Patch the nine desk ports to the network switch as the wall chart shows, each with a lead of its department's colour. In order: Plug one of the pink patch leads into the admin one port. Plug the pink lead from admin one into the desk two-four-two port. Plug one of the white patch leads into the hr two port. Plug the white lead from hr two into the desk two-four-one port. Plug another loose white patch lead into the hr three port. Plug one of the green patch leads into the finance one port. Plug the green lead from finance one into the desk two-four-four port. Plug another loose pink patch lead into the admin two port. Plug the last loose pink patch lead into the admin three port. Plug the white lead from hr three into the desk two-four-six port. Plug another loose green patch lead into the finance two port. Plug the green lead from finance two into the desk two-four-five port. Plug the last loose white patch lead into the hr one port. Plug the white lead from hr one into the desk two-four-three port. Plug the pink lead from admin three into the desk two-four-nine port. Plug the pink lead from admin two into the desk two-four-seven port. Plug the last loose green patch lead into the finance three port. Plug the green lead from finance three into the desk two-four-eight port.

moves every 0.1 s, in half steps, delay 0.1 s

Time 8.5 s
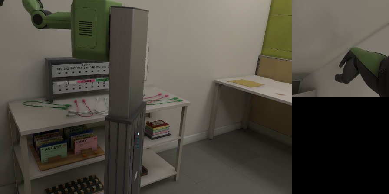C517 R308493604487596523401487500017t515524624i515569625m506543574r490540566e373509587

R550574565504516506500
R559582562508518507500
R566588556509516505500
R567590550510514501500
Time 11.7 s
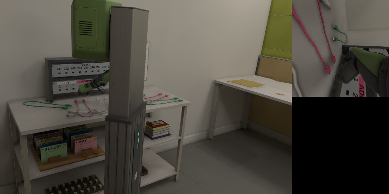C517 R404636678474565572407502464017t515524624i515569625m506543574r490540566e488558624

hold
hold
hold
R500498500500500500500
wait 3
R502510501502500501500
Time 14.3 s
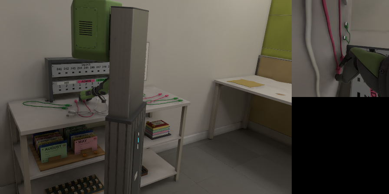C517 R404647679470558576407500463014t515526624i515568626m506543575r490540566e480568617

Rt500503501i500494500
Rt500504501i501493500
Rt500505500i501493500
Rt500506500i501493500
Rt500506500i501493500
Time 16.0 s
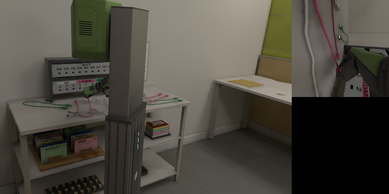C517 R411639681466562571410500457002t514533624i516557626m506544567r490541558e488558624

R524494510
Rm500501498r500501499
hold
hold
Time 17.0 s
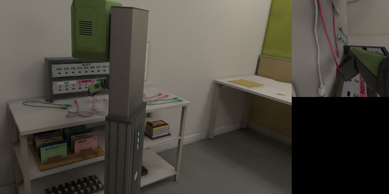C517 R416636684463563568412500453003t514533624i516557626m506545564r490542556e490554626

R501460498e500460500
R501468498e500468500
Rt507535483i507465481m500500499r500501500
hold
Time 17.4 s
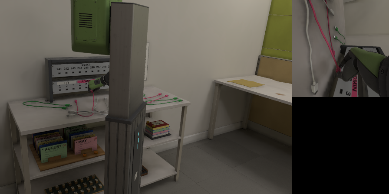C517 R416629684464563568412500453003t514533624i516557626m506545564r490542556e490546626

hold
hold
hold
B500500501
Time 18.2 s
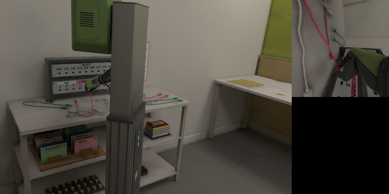C517 R408629681460563566414500448003t515533624i516557626m506545563r490543556e487546627

B500500544
B500500527
hold
R506500501
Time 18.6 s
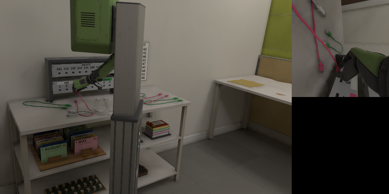C517 R390629674453563562420500439003t515533624i516557626m506545563r490543556e473546629

hold
hold
hold
hold
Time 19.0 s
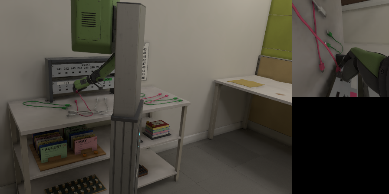C517 R392629675453563562420500440003t515533624i516557626m506545563r490543556e474546629

R513496509496498503500
R527494518493494505500
R537492524491494509500
R537492524491494509500
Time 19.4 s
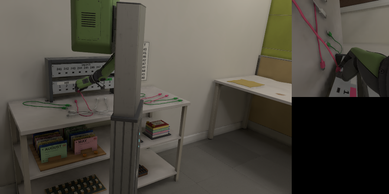C517 R396628678449564558422494438003t515533624i516557626m506545563r490543556e473545630

R531496523494498508500
R519502519497502505500
R508504511
R503502504499502502500
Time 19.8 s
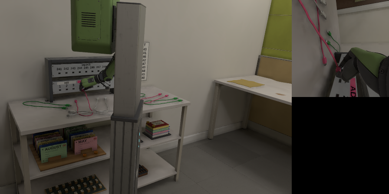C517 R401627681446563556423489438003t515533624i516557626m506545563r490543556e472546630

hold
R500500500500500500500
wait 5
R498500499
hold
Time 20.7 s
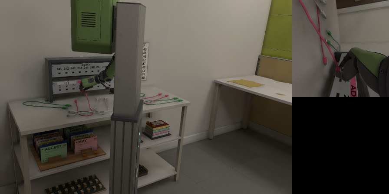C517 R401628681446563556422489438003t515533624i516557626m506545563r490543556e472546630

hold
hold
R493500510506504497500
R486498518510506494500
R483496520508506497500
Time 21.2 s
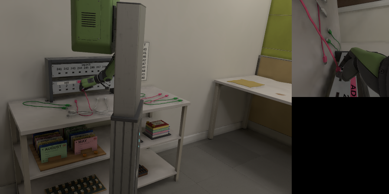C517 R400628683448563558421492439003t515533624i516557626m506545563r490543556e472546630

R486498518504506500500
R491500513504506502500
R494500508
R493500505502504501500
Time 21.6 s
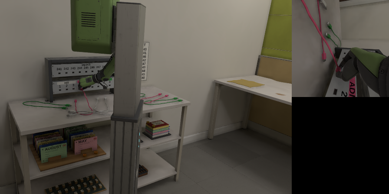C517 R397627686451560563419494442003t515533624i516557626m506545563r490543556e470547630

R494500508502504501500
R495500509502504501500
R494498512
hold
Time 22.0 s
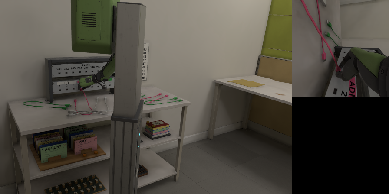C517 R397627687452560564418494444003t516533624i516557626m506545563r490543556e468548629

hold
R497500505
R499500502501498498500
R500498504
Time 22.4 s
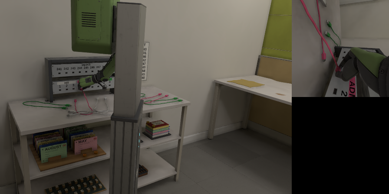C517 R397627687452560564418494444003t517533624i516557626m506545563r490543556e468548629

R500496504500498500500
R502496505500500500500
R500502504500502500500
R499506502
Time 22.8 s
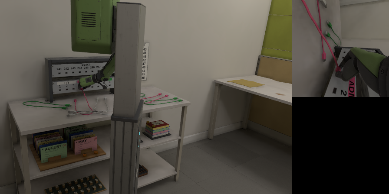C517 R397627687451560564418494443003t517533624i516557626m506545563r490543556e469548630

R498506499
R496502498
R495502497500500500500
R495498497
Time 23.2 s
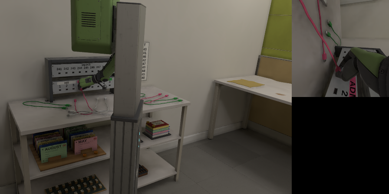C517 R397628687452559564418494444003t516533624i516557626m507545563r490543556e468548629

R495496497
R498492499498498499500t504535484i508465480
R500492500
R502494501
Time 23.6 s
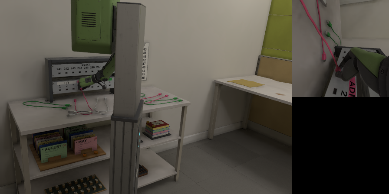C517 R396627687452560564418494443003t517533624i516557626m507545563r490543556e469547630

R502498501
R499500502
R497502501502502501500
R495502504
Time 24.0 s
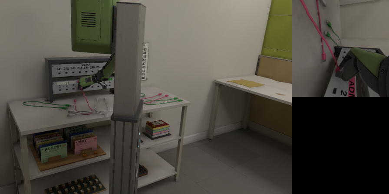C517 R397627687452560564418494443003t517533624i516557626m507545563r490543556e469547630

R496500507502502501500
R496500507t503534483i508464479
hold
hold
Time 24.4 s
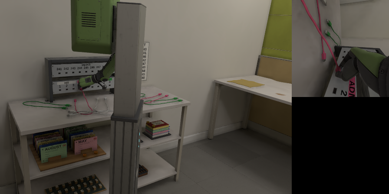C517 R396627688452559565417494444003t517534624i516557626m507545563r490543556e468548629

hold
R501498503
R504498497498498499500t503534484
R503500499
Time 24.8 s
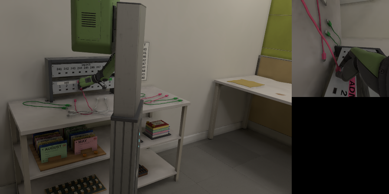C517 R396627688452559564418494444003t516534624i516558626m507545563r490543556e468548629

R499500502
R498498504502502501500
R498498508
hold
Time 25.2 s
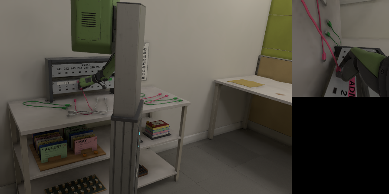C517 R396627688452559565417494444003t516534624i516558626m507545563r490543556e468548629

hold
hold
hold
R497500510502504501500
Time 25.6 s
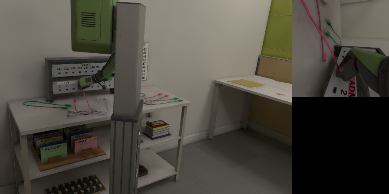C517 R396627688452559565417494444003t516534624i516558626m507545563r490543556e468548629

R494500515502506501500
R493502517504506502500
R492502520504506500500
R491502525504508500500
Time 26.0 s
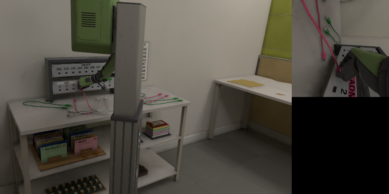C517 R395627689453558567416494446003t516534624i516558626m507545563r490543556e466549629

R491500525
R492500523i507465480
R492502523503504499500
hold
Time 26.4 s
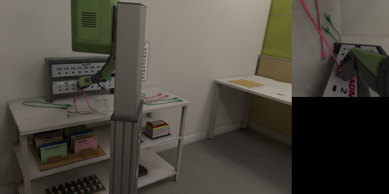C517 R395627691455557569414494449003t516534624i516558626m507545563r490543556e465551628

hold
R497500510499498497500t502527489i505472487
R500500500497494496500t500509498i501490497
R501500498498494499500t500499500i500501500
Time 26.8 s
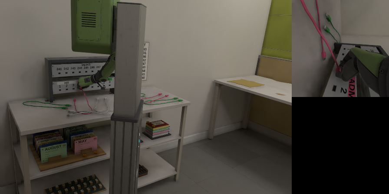C517 R395627690454558568415495448003t516533624i516558626m507545563r490543556e465550628

Rt501498500i501502500
R500498500500500500500t501498500i500503500
R498500499t501497500i500504500
Rt499495500i499507500m500499505r500498504
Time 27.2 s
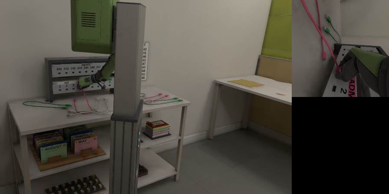C517 R395627690453558567416494446008t516530624i516561626m507545563r490543556e466549629

Rm500499504r500499505
Rt499499500i499503499m500499507r500499505
R502498496500498500500t499498500i499503499r500499505
R510488489496492498500m500501504r500499504
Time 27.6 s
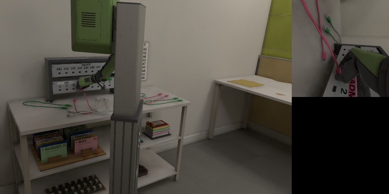C517 R395627690453558567416494446014t516526624i515567625m507543569r490542561e466549629

R520478479491484495500i500502500m500500502r500499504
R527470466486478493500m500500502
R525466457481476492500m500500502
R504470454478484491500m500500502
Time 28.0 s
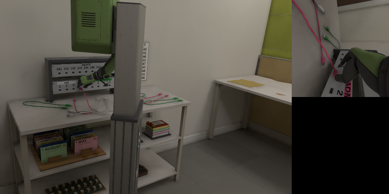C517 R399623685448565556423493437017t515525624i515569625m507544572r490540566e471543632

R479476458477496488500
R469484468483504489500
R473490479489508492500
R485494490
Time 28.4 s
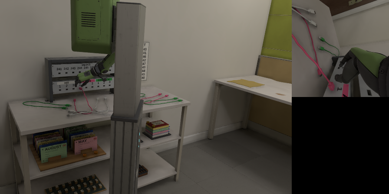C517 R395619676452575545424490436017t515525624i515569625m507543574r490540566e474533638

hold
hold
R500500500
hold
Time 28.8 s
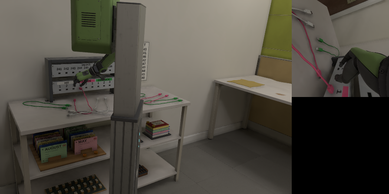C517 R394619676453576545423489438017t515525624i515569625m507543574r490540566e473532638

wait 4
R498496499
R499484497e500486500
R501470498e501472498
R503468499e501468498
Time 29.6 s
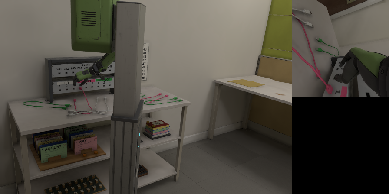C517 R394616676453576545423489438017t515525624i515569625m507543574r490540566e473531638

R501478498e501480498
hold
hold
hold
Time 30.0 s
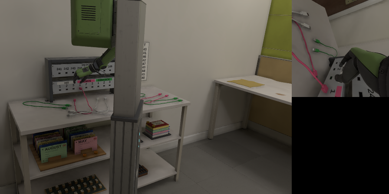C517 R394613675453576545423489438017t515525624i515569625m507543574r490540566e473526638

R500500500
hold
R498506499502504501500
R493520496504512500500
R488534494508520497500
